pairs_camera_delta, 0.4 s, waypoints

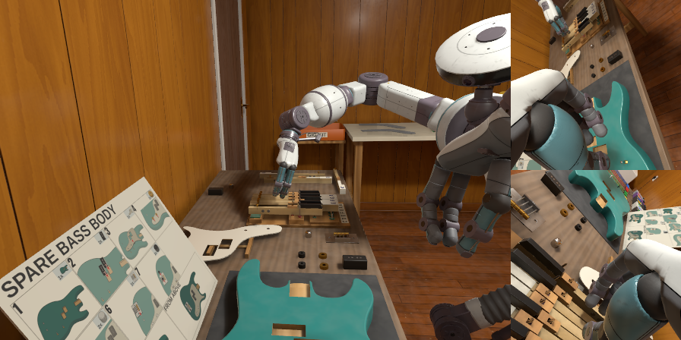R 82 67 1181, -26 93 26, -13 23 -96, 19, tips 21 38 153, 33 77 154, 9 78 154. L 265 88 475, -25 97 8, 21 13 -97, 20, tips 21 -38 153, 34 -78 154, 9 -78 155. Base. Camera 490, -4 -96 -28

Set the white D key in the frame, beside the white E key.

R: position x=+0 y=-5 z=+3 grip=+1 thumb thumb_x=+0 thumb_y=+1 thumb_z=+0 index index_x=+0 index_y=+0 index_z=+0 middle middle_x=+0 middle_y=+0 middle_z=+0 | L: position x=+0 y=+0 z=+0 grip=+1 thumb thumb_x=+0 thumb_y=+0 thumb_z=+0 index index_x=+0 index_y=+0 index_z=+0 middle middle_x=+0 middle_y=+0 middle_z=+0 | base forward=+0 left=+0 turn_left=+0.0
